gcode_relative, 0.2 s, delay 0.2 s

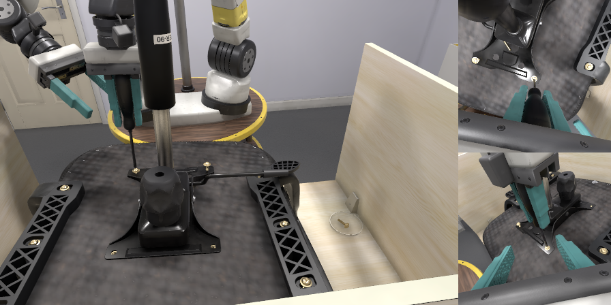R 434 -174 369, 47 68 -57, 82 -57 0, 74. L 495 -113 356, 6 -6 -100, 7 -100 7, 27. Camera 1071 21 645, -82 10 -56, 13 99 -2

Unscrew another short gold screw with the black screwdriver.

T2 G91 G1 X-0.6 Y-0.6 Z0.3 A1.6 B-1.2 C-22.9 S0.0
